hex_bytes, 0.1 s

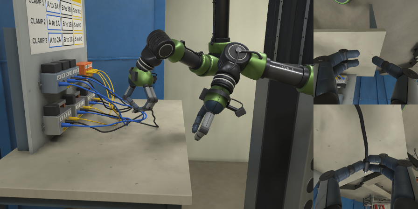R -58 256 905, -5 98 -20, 86 -6 -50, 6, tips 0 -11 127, 12 13 130, -12 12 130. L 112 273 716, -38 92 7, -18 0 -98, 26, tips 0 22 130, 12 -21 130, -12 -21 130. Base. Camera 405, 0 25 97, 100 -1 0

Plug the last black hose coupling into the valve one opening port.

7D77357438317EB92FFFF800800800800800800800800800800800800800800800CB6800800800800800800800800800800800800
